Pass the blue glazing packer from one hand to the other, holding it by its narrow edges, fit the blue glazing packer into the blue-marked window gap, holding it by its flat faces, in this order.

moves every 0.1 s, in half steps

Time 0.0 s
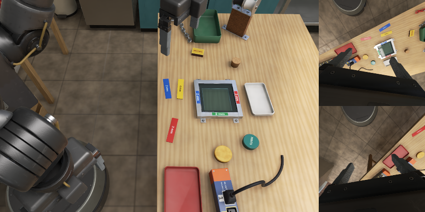C558 R460618273500600500562500578110e393540258 L512598357500600500562500578110e460532395

R500500500500500500460 L500500500500500500460
R502504505501508496460 L499506504500504500460
R506512513504522489460 L498518512500508500460e493500512
R509522523510542480500 L496534522500514500500e494504528
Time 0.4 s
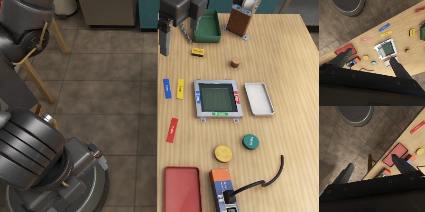C558 R460620275505600502570495572110e393541256 L512601359500600500565500576109e460532396

R514530531515558471500 L494546532500520500500
R518534537520568469460 L494554538500522500460
R519536539525570469460 L495558541500524500460
R519534541531570469462 L497558542500524500467
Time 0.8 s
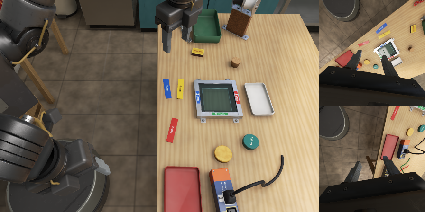C558 R464627282528596508591471531057e394547241 L511612366500600500576500565051e461536405

R519534541535568470500 L495556541500522500500
R517534539540566473500 L493556540500522500500
R517534539545564472500 L493556542500522500500
R517532541549562473500 L494558543500524500500
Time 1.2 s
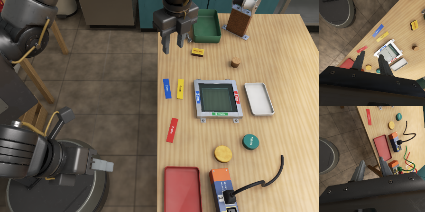C558 R467634290551584516585453478041e397557232 L510623375500600500585500552040e462542415

R517532541552560475500 L495558541500524500500
R519532541556558476500e526558487 L495558541500524500500
R517532539558554477500 L494558538500524500500
R516532538562550478500 L495558536501526498500
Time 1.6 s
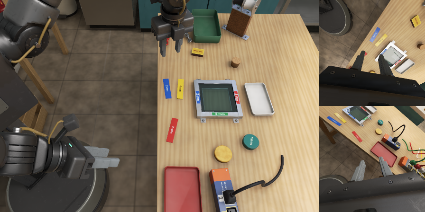C558 R471640298571567522560460431041e402569228 L509635383500600500593500536040e463550423

R515530540564546479500 L495560535501528498500
R513528535562540483500 L496556528500528500500
R512524530555532485500 L496550522500528500500
R509518523545524487500 L497538514500522500500
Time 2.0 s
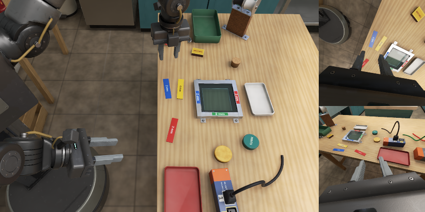C558 R473646305583549526535489407041e408586227 L508646388500600499598500518040e465557429

R506514517534516489500 L497528507500518500500
R503508510522510493500 L499516504500512500500
L500506500
hold
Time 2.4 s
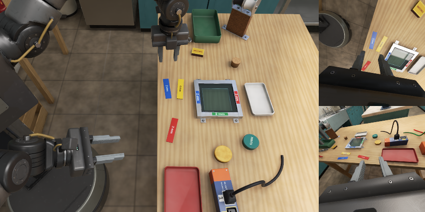C558 R474647307587542526529500404041e409596225 L508649389500600499599500511040e466559430

hold
R500502500 L498500499
R500510500e500506500 L498508499e501504498
R500522500e500518500 L500522500e501518498
R500536500e500536500 L500538500e501534498
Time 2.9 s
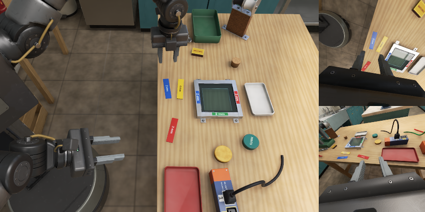C558 R474649307587542526529500404041e409598225 L508651389500600499599500511040e466560430

R500550500e501550498 L500550500e503548499
R500554500e501554498 L500554500e504552500
R498550499e501550498 L500548500e502548501
R498542499e500544500 L500542500e500544500
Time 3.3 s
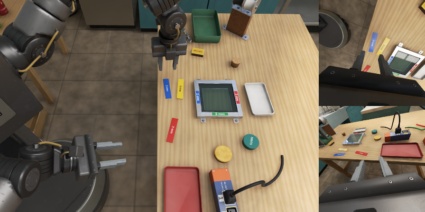C558 R474660307587543526529500404041e409608225 L508662389500600500599500511040e466570430

R498544499e500544500 L498544499e500544500
R500544500e500544500 L498544499e500544500
R500542500e500542500 L500542500e500542500
R500540500e500540500 L500540500e500542500
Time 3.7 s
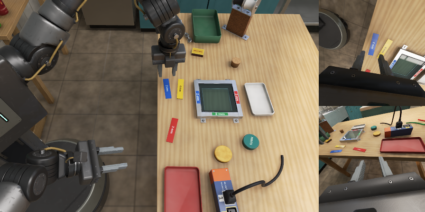C558 R474669307587543526529500404041e409617225 L508671389500600499599500511040e466579430

R500540500e500540500 L500540500e500542500
R500540500e500540500 L498540499e500542500
R500534500e499534502 L500534500e496538499
R500520500e499520502 L500520500e494526498
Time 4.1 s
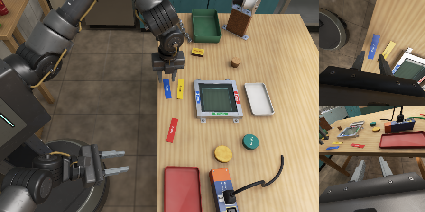C558 R474676307587542526529500404041e409625225 L508678389500600499599500511040e466587430

Le496512499
hold
hold
hold
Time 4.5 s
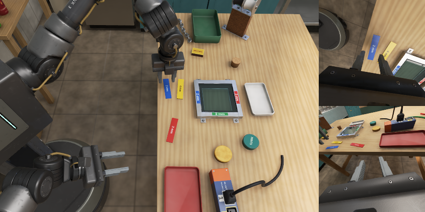C558 R474677307587542526529500404041e409626226 L508679389500600499599500511040e466589430

hold
L500516500
L502534501503502499500
L504550501
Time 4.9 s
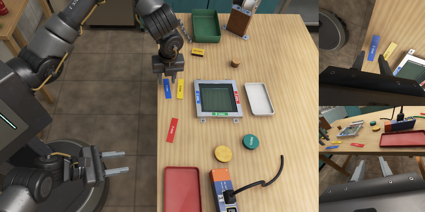C558 R474677307587542526529500404041e409626226 L508682389500600500599500510040e467590430

L506554500500502500500
L504546500
L502532501
L500518500
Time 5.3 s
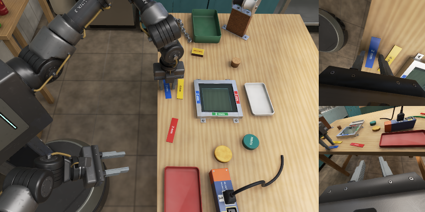C558 R474677307587543526529500404041e409626226 L509691389500600500600500510040e471596430

L498508499
hold
hold
L500504500500500500482
hold
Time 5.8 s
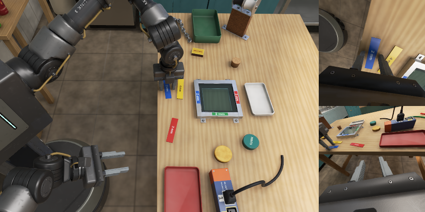C558 R474677307587542526529500404041e409626226 L509692389500600500600500510040e471596430

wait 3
L500504500
L500504500500500500497
hold
hold
L501492498
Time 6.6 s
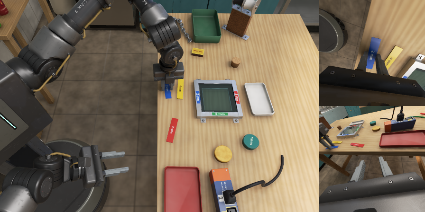C558 R474677307587542526529500404041e409626226 L509692389500600500600500509024e471596430

L500480494
L497460480
L493446461500506500500
L492442435500524500500
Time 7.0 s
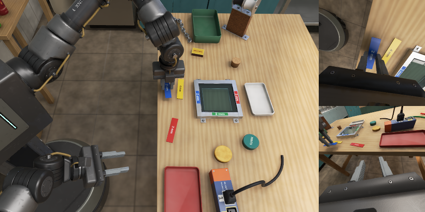C558 R474677307587542526529500404041e409626226 L509684384500600500600500506024e470591427

L490448413500544500500
L488462401500556500500
L488472397500562500500
L488482397500564500500
